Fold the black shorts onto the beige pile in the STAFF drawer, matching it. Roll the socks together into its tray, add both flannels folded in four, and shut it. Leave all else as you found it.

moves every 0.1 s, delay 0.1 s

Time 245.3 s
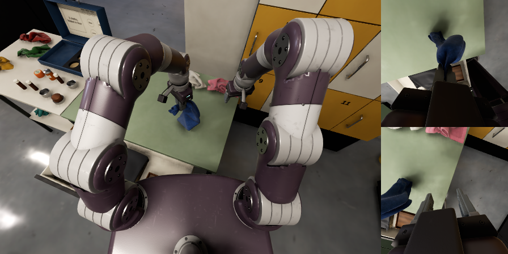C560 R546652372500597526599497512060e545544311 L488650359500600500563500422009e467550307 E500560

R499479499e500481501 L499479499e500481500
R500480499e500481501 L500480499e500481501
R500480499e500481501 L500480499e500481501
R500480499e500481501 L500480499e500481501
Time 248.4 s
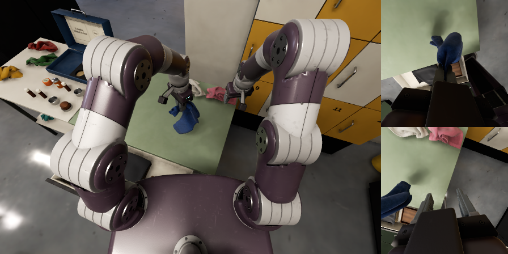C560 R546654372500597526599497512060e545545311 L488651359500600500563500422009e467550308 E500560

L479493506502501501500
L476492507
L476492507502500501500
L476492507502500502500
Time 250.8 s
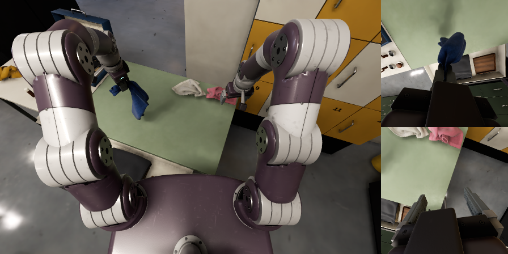C560 R546654372500597526599497512094e545545311 L425639378491599513560516421009e442548310 E500560

L475497504502500502500
L474497504502501502500
L474497505
L474497505502500502500
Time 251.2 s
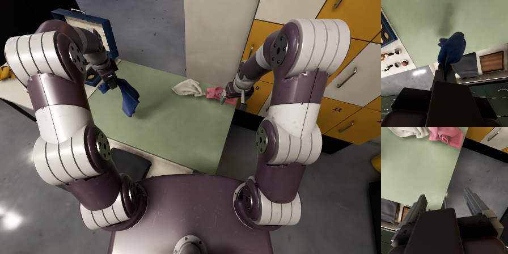C560 R546654372500597526599497512094e545545311 L414638381489598515559519421009e437550311 E500560

L476496504
L486497502
L496498500
hold
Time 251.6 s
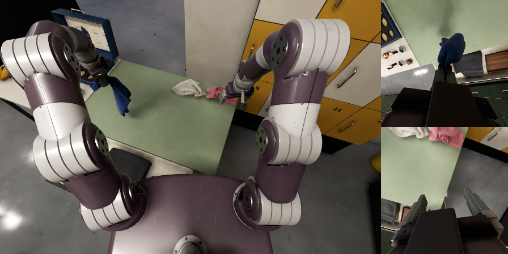C560 R546654372500597526599497512094e546545311 L406638383488598516559520422009e433552313 E500560

hold
hold
hold
L501499499
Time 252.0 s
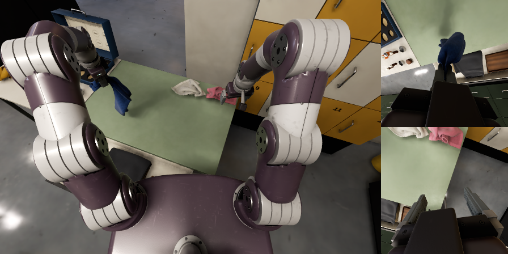C560 R546654372500597526599497512094e545545311 L405638383488598517559520422009e433552313 E500560

L502499499
hold
hold
hold
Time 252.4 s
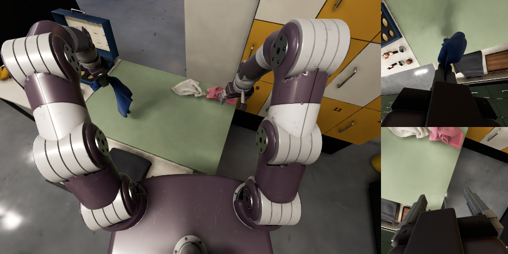C560 R546654372500597526599497512094e545545311 L406638383488598516559520422009e433552313 E500560

hold
hold
R499500499500497499500
R497502501499490496500
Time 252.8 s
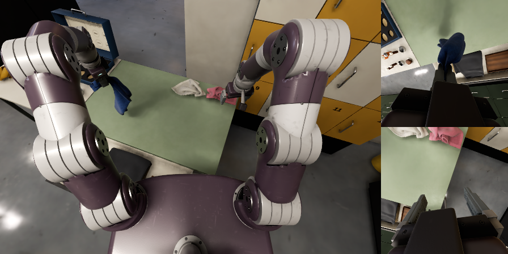C560 R546654372500597526599496512094e545545311 L406638383488598516559520422009e433552313 E500560

R493504504498481492500
R489506507498471489500
R486509509497461485500
R483511512497452481500
